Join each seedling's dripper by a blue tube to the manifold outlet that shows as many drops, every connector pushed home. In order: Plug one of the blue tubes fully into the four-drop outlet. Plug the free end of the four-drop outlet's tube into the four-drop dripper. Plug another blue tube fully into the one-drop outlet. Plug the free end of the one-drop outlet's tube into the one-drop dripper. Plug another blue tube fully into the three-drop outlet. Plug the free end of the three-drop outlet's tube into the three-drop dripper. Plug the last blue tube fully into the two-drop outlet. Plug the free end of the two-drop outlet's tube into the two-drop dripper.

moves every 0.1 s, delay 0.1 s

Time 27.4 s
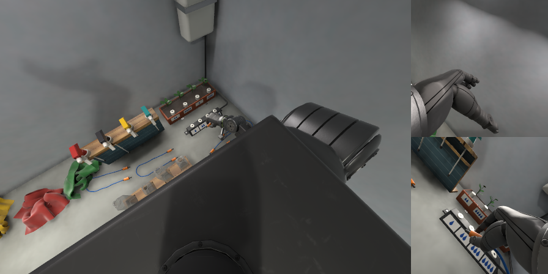C566 R507669349484596523424473559002t516528604i513548606m505538553r491536547l481535543e574618268 L389519276503531595600503496081t513510603i518411604m503411605r489410602l476412586e391538169 E466566

R507498522517493485500
R506499523517494484500
R506500524517495483500e487506506
R506501523516496483500e484507504
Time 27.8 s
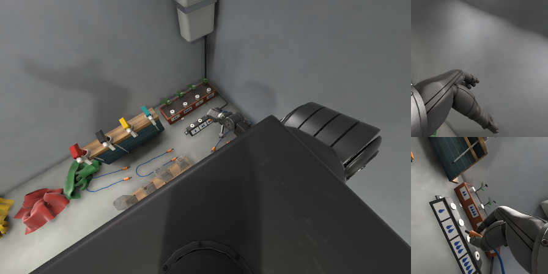C566 R509668356496592539416476548003t515527604i513548606m505538553r491536547l481535543e573618271 L389519276503531595600503496081t513510603i518411604m503411605r489410602l476412586e391538168 E466566

R506502523516497483500t499518494e482507503
R506503523516498482500e480507503
R506505524516499482500e476507503
R507507525516500482500t499522491i504478489e473508502
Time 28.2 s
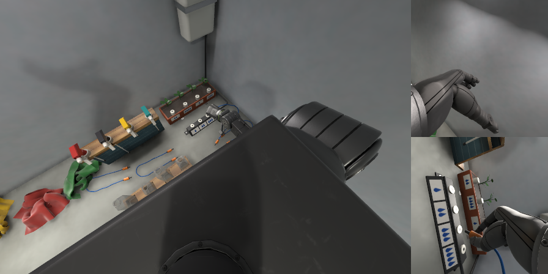C566 R511669366514581558410486540003t515527605i513548606m505538553r491536547l481535543e566621272 L389519276503531595600503496081t513510603i518411604m503411605r489410602l476412586e391538169 E466566

R507509524516501483500t500525489i505474487e469508501
R506510524516501484500t501529486i506472484e466508501
R506513522513501487500t503532484i506469481
R505514519510501490500t504534481i507466478
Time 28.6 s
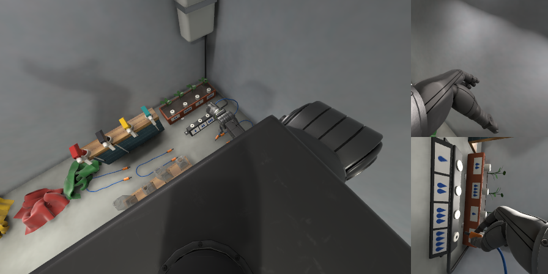C566 R514671375528565571408497539002t512528604i514547606m505538553r491536547l481535543e556623273 L389519276503531595600503496081t513510603i518411604m503411605r489410602l476412586e391538168 E466566

R504514515506501494500t506536480i508465476
R503512510
R503508505t505532483i507467479r500500499
Rt503525488i505474486m500500499
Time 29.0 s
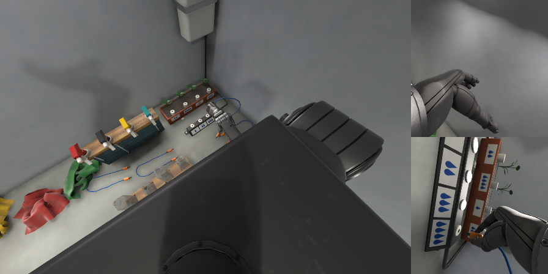C566 R515675380533557575408501540002t512528604i514547606m505538553r491536547l481535543e551624275 L389519276503531595600503496081t513510603i518411604m503411605r489410602l476412586e392538168 E466566

Rt502517493i503482492
hold
Rt503518494
hold
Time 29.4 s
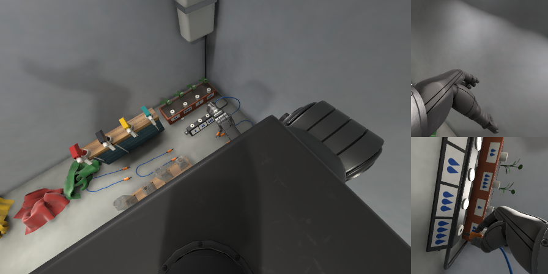C566 R515676381533557575408501540003t512527604i516547606m505538552r491536547l481535542e551624276 L389519276503531595600503496081t513510603i518411604m503411605r489410602l476412586e391538168 E466566

hold
hold
hold
Rt504519493m500500501
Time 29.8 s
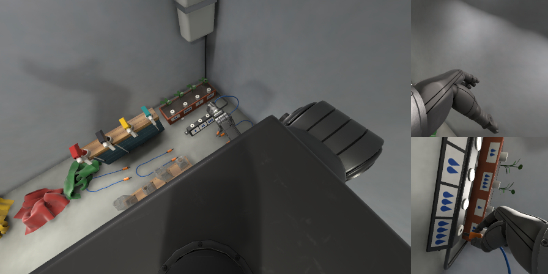C566 R515676381533557575408501540003t512527604i516547606m505538552r491536547l481535542e551624276 L389519276503531595600503496081t513510603i518411604m503411605r489410602l476412586e391538168 E466566

hold
hold
hold
hold
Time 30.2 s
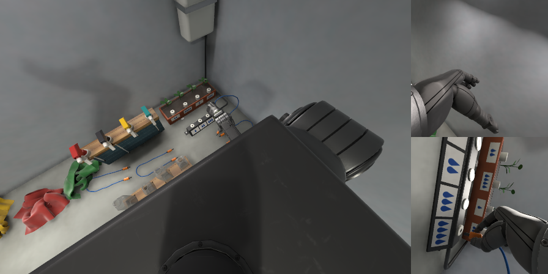C566 R515676381533557575408501540003t513527604i516547606m505538553r491536547l481535542e551624276 L389519276503531595600503496081t513510603i518411604m503411605r489410602l476412586e391538168 E466566

Rt505519493
hold
hold
hold
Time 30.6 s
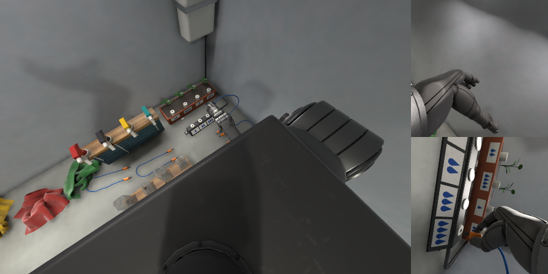C566 R515676381533557575408501540003t515527605i516547606m505538553r491536547l481535542e551624276 L389519276503531595600503496081t513510603i518411604m503411605r489410602l476412586e391538168 E466566

hold
hold
hold
hold
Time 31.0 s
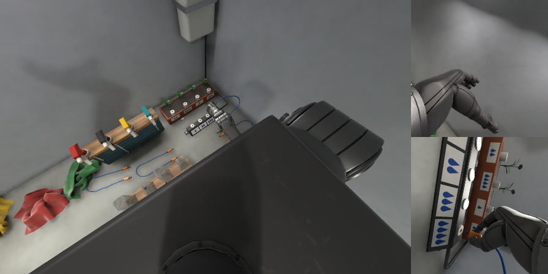C566 R515676381533557575408501540003t515527605i516547606m505538553r491536547l481535542e551624276 L389519276503531595600503496081t513510603i518411604m503411605r489410602l476412586e391538168 E466566

R501500500502500500500
R500501500504500500500
R500502500507500500500
R500502500508500500500
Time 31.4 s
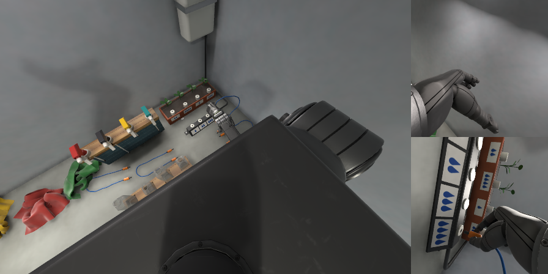C566 R515677381533555576408500540003t515527605i516547606m505538553r491536547l481535542e550624276 L389519276503531595600503496081t513510603i518411604m503411605r489410602l476412586e391538168 E466566

R501502500508500500500
R501501500506500500500
hold
hold
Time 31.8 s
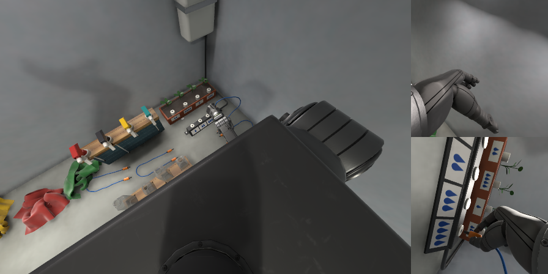C566 R515677381533549581408496540003t516527605i516547606m505538553r491536547l481535542e545624274 L389519276503531595600503496081t513510603i518411604m503411605r489410602l476412586e392538168 E466566

hold
hold
hold
hold
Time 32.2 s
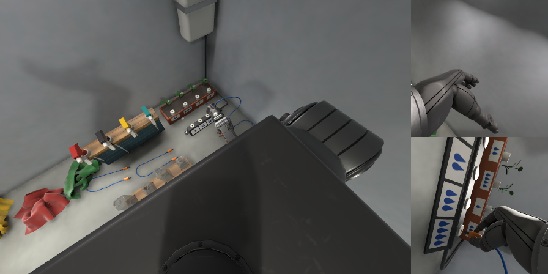C566 R515677381533548581408496540003t516527605i516547606m505538553r491536547l481535542e545624274 L389519276503531595600503496081t513510603i518411604m503411605r489410602l476412586e391538168 E466566

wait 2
R501500499
R501501498
R502502497
R502502497
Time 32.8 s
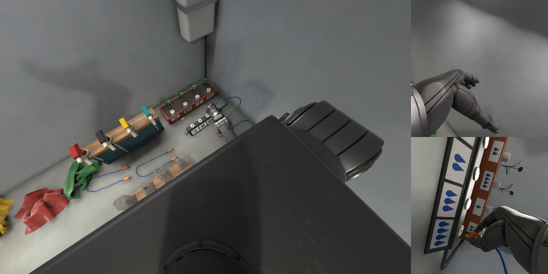C566 R515677381533548581408496540003t516527605i516547606m505538553r491536547l481535542e545624273 L389519276503531595600503496081t513510603i518411604m503411605r489410602l476412586e391538168 E466566

R502502498
R501502499
R501502500
R501501501
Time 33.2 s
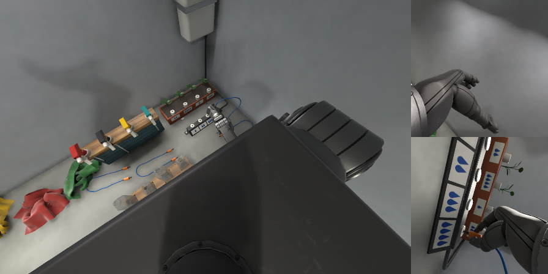C566 R515678380533548581408496540003t516527605i516547606m505538553r491536547l481535542e545624273 L389519276503531595600503496081t513510603i518411604m503411605r489410602l476412586e391538168 E466566

R501501502
R501500502
R500500502
hold
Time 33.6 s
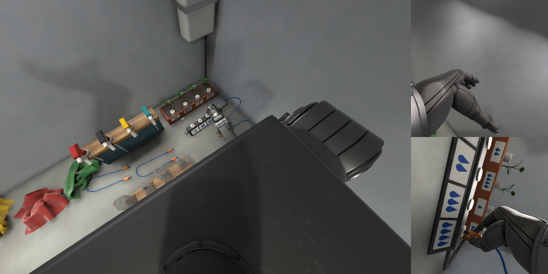C566 R515679381533548581408496540003t516527605i516547606m505538553r491536547l481535542e545624274 L389519276503531595600503496081t513510603i518411604m503411605r489410602l476412586e391538168 E466566

R501501501
R501501499
R502502499
R501502498
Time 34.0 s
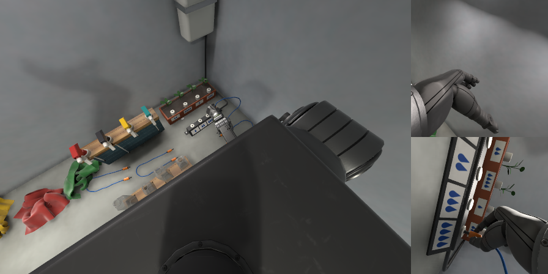C566 R515679381533548581408496540003t515527605i516547606m505538553r491536547l481535542e544624274 L389519276503531595600503496081t513510603i518411604m503411605r489410602l476412586e392538168 E466566

hold
Rt503523491i502479490
Rt504527488i503476487
Rt504530486i504473485
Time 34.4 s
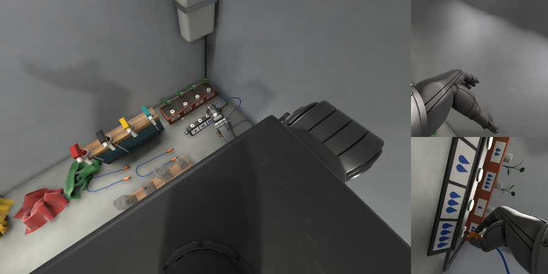C566 R515679381533548581408496540003t515527605i514547606m505538553r491536547l481535542e544624274 L389519276503531595600503496081t513510603i518411604m503411605r489410602l476412586e391538169 E466566

Rt505533483i506471483
Rt505536480i507469480
Rt505537479i508467479
Ri508467478
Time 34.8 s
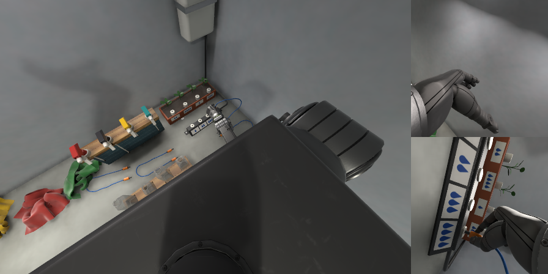C566 R515679381533548581408496540002t515527604i513547606m505538553r491536547l481535542e544624274 L389519276503531595600503496081t513510603i518411604m503411605r489410602l476412586e391538169 E466566

R501501500t504533483i507470482
R502503500t504530485i506472484
R502504500t504529486i506474485
R502506500t503528487i505475486
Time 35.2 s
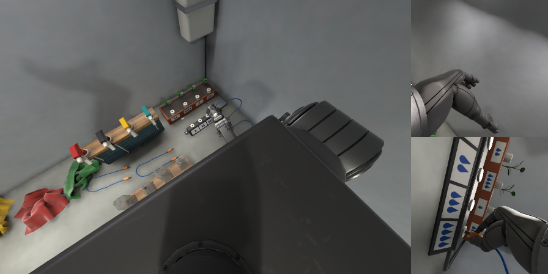C566 R515679381533548581408496540002t515527604i513547606m505538553r491536547l481535542e544624274 L389519276503531595600503496081t513510603i518411604m503411605r489410602l476412586e391538169 E466566

R502507500t503527488i505475487
Rt503526489i505476488
Rt504525489
hold
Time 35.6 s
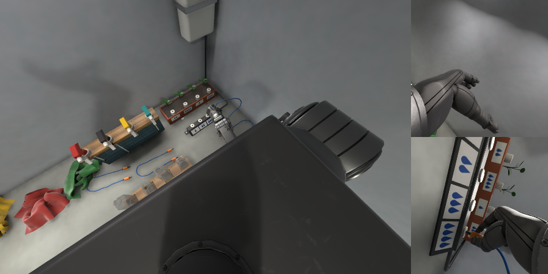C565 R515680381533548581408496540002t513528604i513548606m505538553r491536547l481535542e544624275 L389519276503531595600503496081t513510603i518411604m503411605r489410602l476412586e392538169 E466566

Rt505524490
R502505500
hold
hold
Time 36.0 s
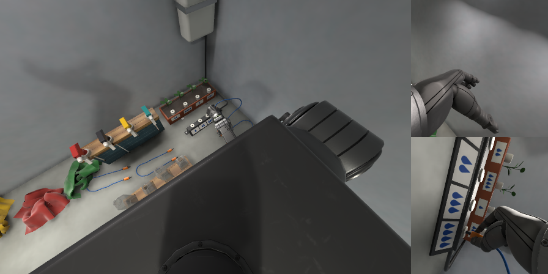C565 R515680381533548581408496540002t513528604i513548606m505538553r491536547l481535542e544624275 L389519276503531595600503496081t513510603i518411604m503411605r489410602l476412586e391538169 E466566

hold
hold
hold
R502505501t505526489i505475487
R502505502t505527488i506473486
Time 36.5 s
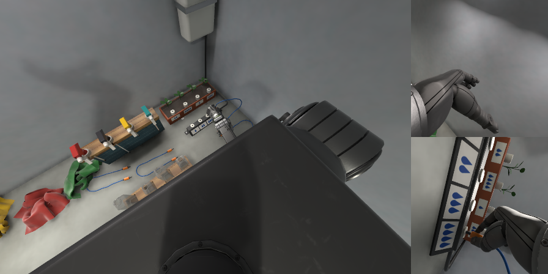C565 R515680381533548581408496540002t513528604i513548606m505538553r491536547l481535542e544624275 L389519276503531595600503496081t513510603i518411604m503411605r489410602l476412586e391538169 E466566

R502506502t505527487
R502507502
R502507501
hold
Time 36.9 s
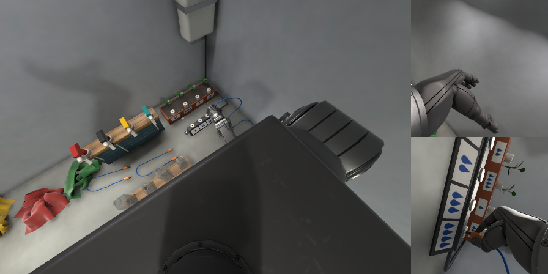C565 R515680382533548581408495540002t513528604i513548606m505538553r491536547l481535542e544624276 L389519276503531595600503496081t513510603i518411604m503411605r489410602l476412586e391538169 E466566

hold
hold
hold
hold
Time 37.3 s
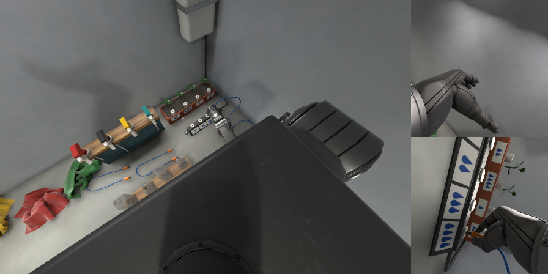C565 R515680382533548581408495540002t512529604i513548606m505538553r491536547l481535542e544624276 L389519276503531595600503496081t513510603i518411604m503411605r489410602l476412586e391538169 E466566

hold
R503508501t508529486i507469482
Rt508529485
Rt505529485i507468481
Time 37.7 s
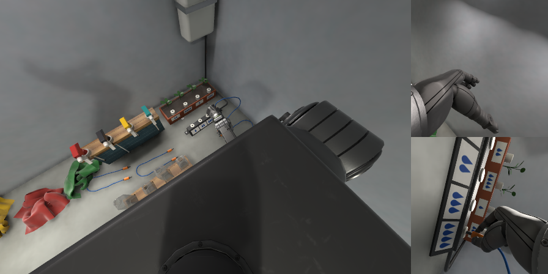C565 R515680382533548582408495540002t512529604i513548606m505538553r491536547l481535542e544624276 L389519276503531595600503496081t513510603i518411604m503411605r489410602l476412586e391538169 E466566

R503508501
R503508501
hold
hold
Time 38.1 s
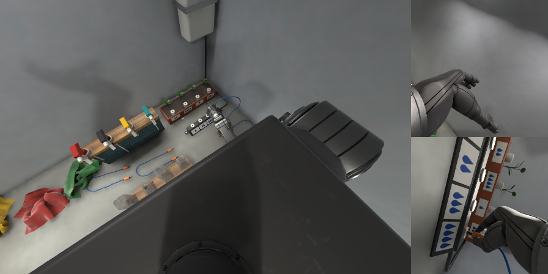C565 R516680382533548582408495540001t509530603i513549606m505538553r491536547l481535542e544624276 L389519276503531595600503496081t513510603i518411604m503411605r489410602l476412586e392538169 E466566

hold
hold
hold
R503505500
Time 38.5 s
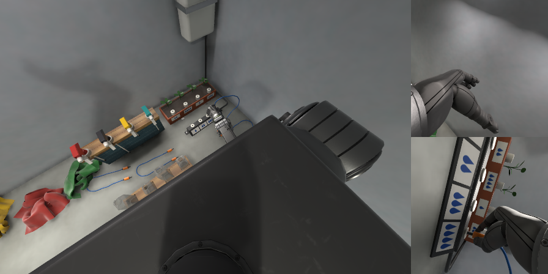C565 R516680382533548582408495540001t509531603i513549606m505538553r491536547l481535542e544624276 L389519276503531595600503496081t513510603i518411604m503411605r489410602l476412586e392538169 E466566

R503503500
R504500499
R504497499
R504497499
R503496499
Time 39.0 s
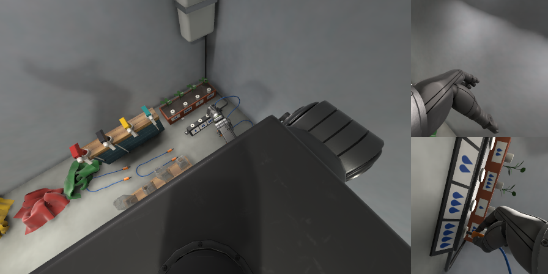C566 R516680381533548581408496540001t511530603i513549606m505538553r491536547l481535542e545624275 L389519276503531595600503496081t513510603i518411604m503411605r489410602l476412586e392538169 E466566

Rt504525488i506470483
Rt503517494i504477490m500500499
Rt503512496i503482493
R501500500t503513496
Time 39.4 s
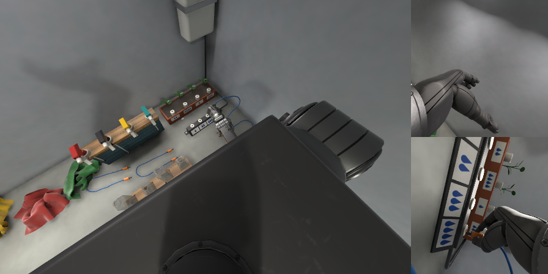C566 R516679380533549581408496540002t511528604i514548606m505538552r491536547l481535542e545624274 L389519276503531595600503496081t513510603i518411604m503411605r489410602l476412586e391538168 E466566

Rt503515495i502484493
hold
hold
hold
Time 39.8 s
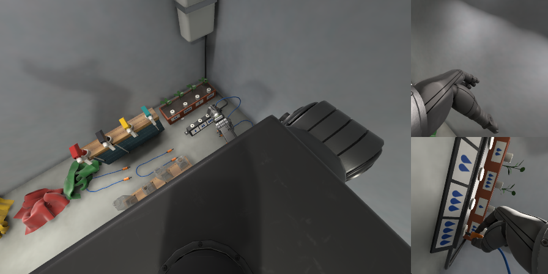C566 R516679380533548581408496540003t511527604i513548606m505538552r491536547l481535542e545624274 L389519276503531595600503496081t513510603i518411604m503411605r489410602l476412586e391538168 E466566

hold
hold
hold
hold
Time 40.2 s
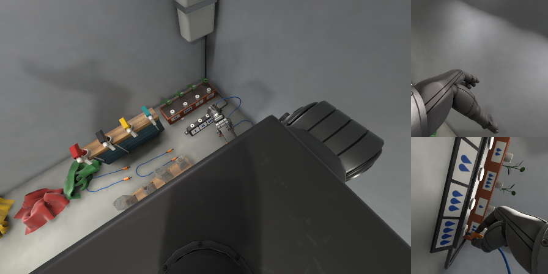C566 R516679381533548581408496540003t511527604i513548606m505538552r491536547l481535542e545624274 L389519276503531595600503496081t513510603i518411604m503411605r489410602l476412586e391538168 E466566

hold
R500500499
R499500499
R498500499
hold
R499499499
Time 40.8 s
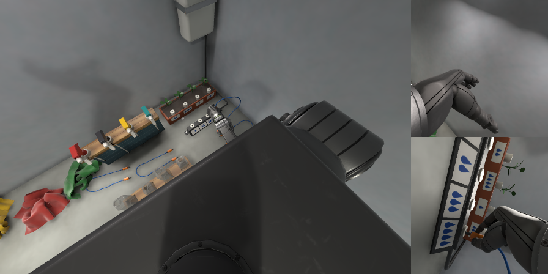C566 R515679380533548581408496540003t511527604i513548606m505538552r491536547l481535542e544624274 L389519276503531595600503496081t513510603i518411604m503411605r489410602l476412586e391538168 E466566

hold
hold
R501500500
Rt502517494i503485494m500500501
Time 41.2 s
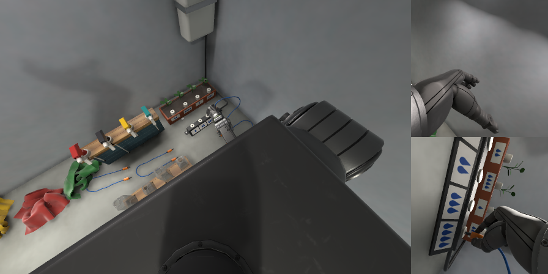C566 R515679380533548581408496540003t511527604i513548606m505538552r491536547l481535542e544624274 L389519276503531595600503496081t513510603i518411604m503411605r489410602l476412586e391538168 E466566

hold
hold
hold
hold
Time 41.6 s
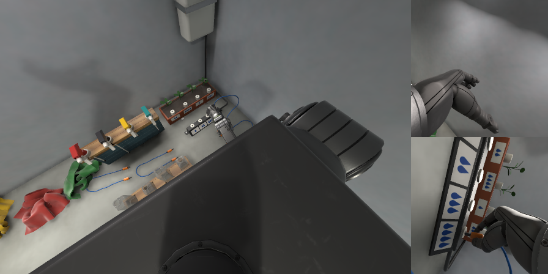C566 R515679380533548581408496540002t510528604i516548606m505538553r491536547l481535542e544624274 L389519276503531595600503496081t513510603i518411604m503411605r489410602l476412586e391538168 E466566

hold
hold
hold
hold
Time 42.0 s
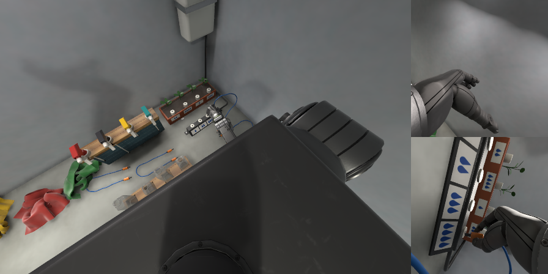C566 R515679380533548581408496540002t510528604i516548606m505538553r491536547l481535542e544624274 L389519276503531595600503496081t513510603i518411604m503411605r489410602l476412586e391538168 E466566

Rt505516495i500485494
hold
hold
hold
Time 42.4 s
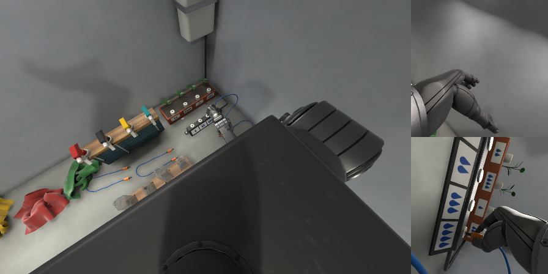C566 R515679380533548581408496540003t511528604i513548606m505538553r491536547l481535542e544624274 L389519276503531595600503496081t513510603i518411604m503411605r489410602l476412586e391538168 E466566

hold
hold
hold
hold
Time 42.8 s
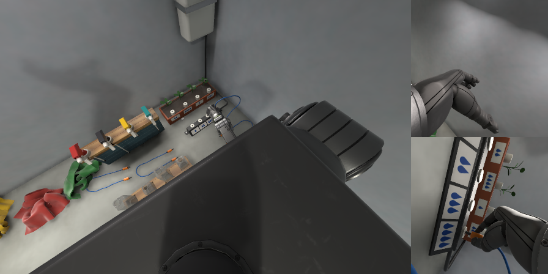C566 R515679380533548581408496540003t512528604i513548606m505538553r491536547l481535542e544624274 L389519276503531595600503496081t513510603i518411604m503411605r489410602l476412586e391538168 E466566

hold
hold
hold
R501501499
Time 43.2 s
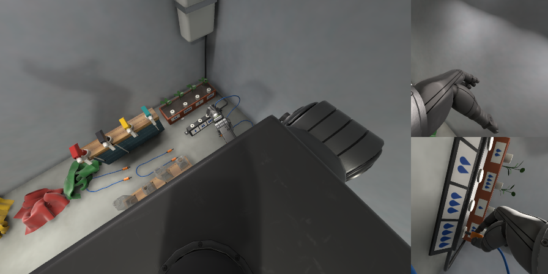C566 R515679380533548581408496540003t512528604i513548606m505538553r491536547l481535542e544624274 L389519276503531595600503496081t513510603i518411604m503411605r489410602l476412586e391538168 E466566

R502502499
R502503499
R502504500t502516494
R501503500
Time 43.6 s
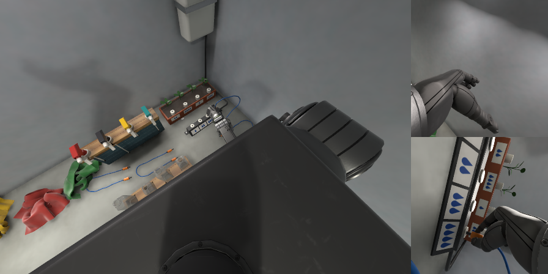C566 R515680380533548581408496540003t511528604i513548606m505538553r491536547l481535542e544624274 L389519276503531595600503496081t513510603i518411604m503411605r489410602l476412586e391538168 E466566

hold
Rt503518493i503483493
Rt504521492i504480492
Rt504523490i504477489
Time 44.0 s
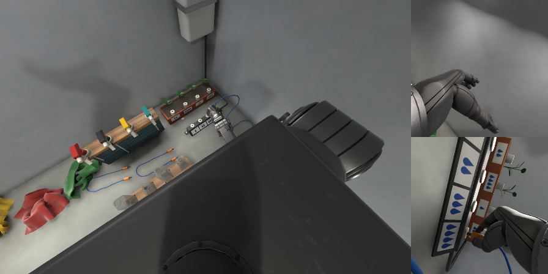C566 R515680380533548581408496540002t510528604i513548606m505538553r491536547l481535542e544624274 L389519276503531595600503496081t513510603i518411604m503411605r489410602l476412586e392538169 E466566

Rt505526488i505474487
Rt505528486i506471484
Rt506530485i506468482
hold
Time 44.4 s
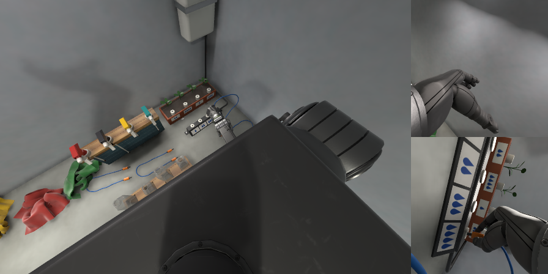C566 R515681380533548581408496540001t509530603i514549606m505538553r491536547l481535542e544624274 L389519276503531595600503496081t513510603i518411604m503411605r489410602l476412586e392538168 E466566

hold
hold
R503500500
R504500500
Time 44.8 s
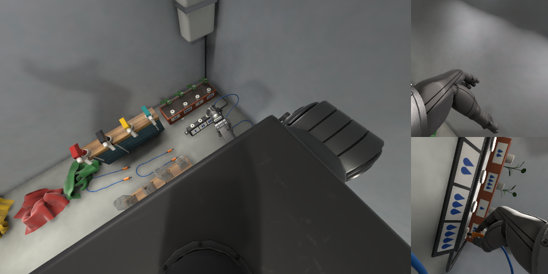C566 R515681380533548581408496540001t509530603i513549606m505538553r491536547l481535542e544624274 L389519276503531595600503496081t513510603i518411604m503411605r489410602l476412586e392538168 E466566

R504501500
R504503499
R504505499
R504506499
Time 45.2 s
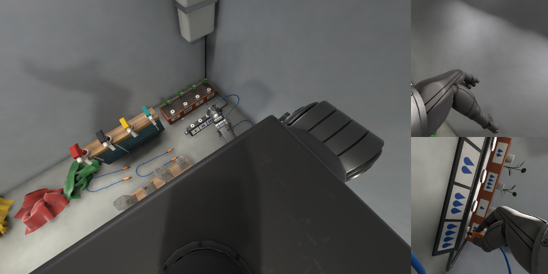C566 R516681380533548581408496540001t509530603i513549606m505538553r491536547l481535542e544624274 L389519276503531595600503496081t513510603i518411604m503411605r489410602l476412586e392538168 E466566

hold
hold
hold
hold
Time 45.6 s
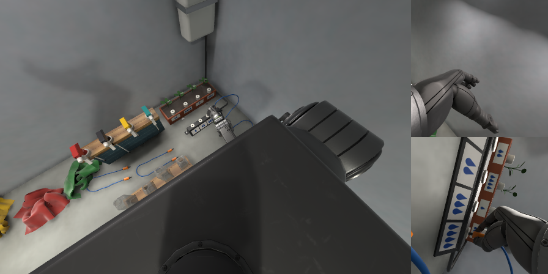C566 R516681381533548581408496540000t509531603i513550606m505538553r491536547l481535542e544624275 L389519276503531595600503496081t513510603i518411604m503411605r489410602l476412586e392538169 E466566

hold
R504505500t509529484i508465479
R504507500t509531483i508463477
Ri508464478
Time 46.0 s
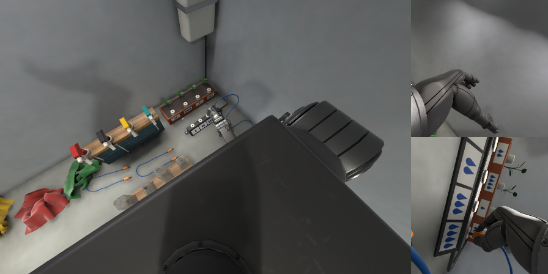C566 R516681381533548581408495540000t509531603i513550606m505538553r491536547l481535542e544624275 L389519276503531595600503496081t513510603i518411604m503411605r489410602l476412586e392538169 E466566

hold
hold
R503504499
hold
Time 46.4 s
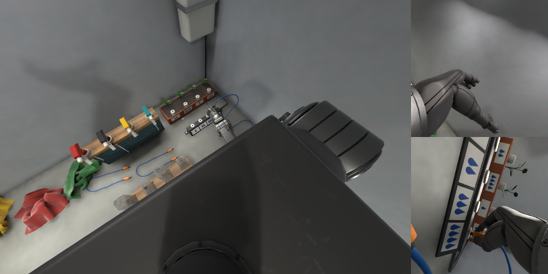C566 R516682381533548581408495540000t509532603i513551606m505538553r491536547l481535542e544624275 L389519276503531595600503496081t513510603i518411604m503411605r489410602l476412586e392538169 E466566

hold
hold
hold
hold
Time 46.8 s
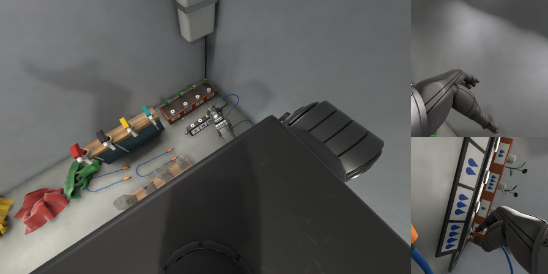C566 R516682381533548581408495540000t509532603i513550606m505538553r491536547l481535542e544624275 L389519276503531595600503496081t513510603i518411604m503411605r489410602l476412586e392538169 E466566

hold
R504505500t511534479i510459472
R503506500t511535478i511458470
R503508500
